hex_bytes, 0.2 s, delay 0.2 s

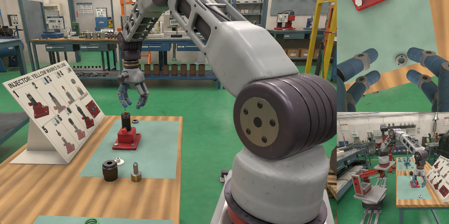R -146 331 1010, 0 100 -1, -93 1 37, 40, tips 18 -28 147, 18 28 146, -18 28 146, -18 -28 147. Base. Camera 432, 0 34 94, 100 1 0

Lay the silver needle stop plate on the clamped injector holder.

75F84A92280880985BAF0800800800800800800800800800800800800800800800
